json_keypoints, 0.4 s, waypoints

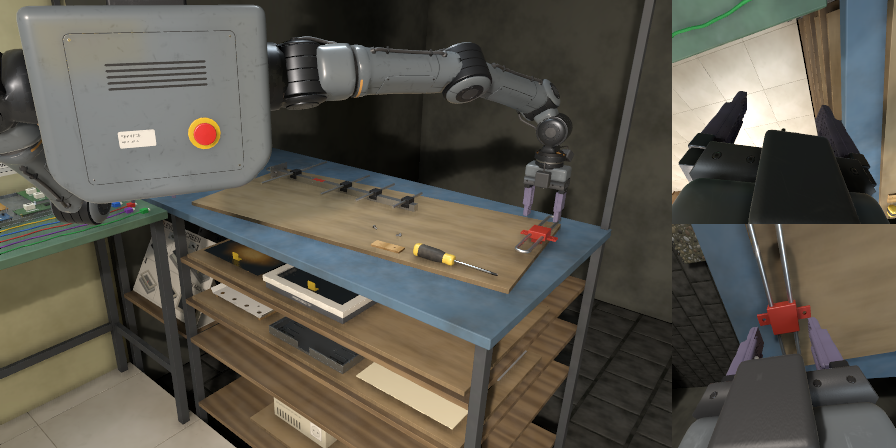R 75 -876 88, 0 0 -100, 85 52 0, 62. L 568 13 91, 0 0 -100, 0 -100 0, 94. Base. Camera -904 48 568, 86 -33 -38, -36 -93 0
{"right": {"points": [75.7, -876.1, 208.4, 40.6, -897.8, 88.5, 110.2, -854.9, 88.3]}, "left": {"points": [568.4, 12.6, 211.4, 568.4, -44.4, 91.4, 568.4, 69.6, 91.4]}, "base": [0.0, 0.0, 0.000]}

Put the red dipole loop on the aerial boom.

{"right": {"points": [77.2, -878.6, 163.7, 42.5, -900.8, 43.8, 111.5, -856.8, 43.6]}, "left": {"points": [568.5, 12.6, 211.5, 568.5, -44.4, 91.5, 568.5, 69.6, 91.5]}}
